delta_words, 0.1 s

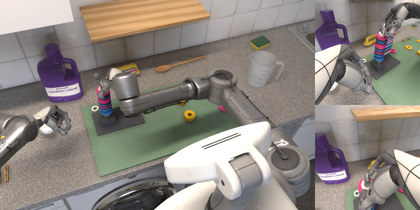R -188 825 761, -56 82 11, 19 0 98, 22, tips 15 24 122, 17 78 123, 7 47 80, -11 44 71. L -292 870 607, 58 82 1, 1 0 -100, 0, tips 18 -43 122, 20 -56 123, 7 -47 73, -10 -44 65. Camera 1054, 2 77 64, 100 -3 0

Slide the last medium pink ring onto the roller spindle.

R right 5 up 4 near 1 close 1t500500500i500500500m500500500r500500500 L right 0 open 1t500499500i500502499m500500501r500500501
